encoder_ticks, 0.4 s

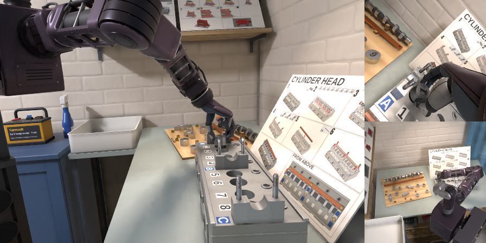R joints 103 95 -130 117 35 -57 85, 377 -448 102, 0 0 -100, 77 -64 0, 28, tips 13 19 104, 20 60 105, 5 60 105, -8 34 48, -18 34 43. Torso joints 719. Base. Camera -203 -811 294, 74 64 -21, 65 -76 -5
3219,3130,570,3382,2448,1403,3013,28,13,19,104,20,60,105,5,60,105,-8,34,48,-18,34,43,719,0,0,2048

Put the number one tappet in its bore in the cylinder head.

3208,3120,559,3370,2437,1420,3035,14,14,33,101,19,53,104,5,52,103,-8,34,48,-18,34,43,719,0,0,2048
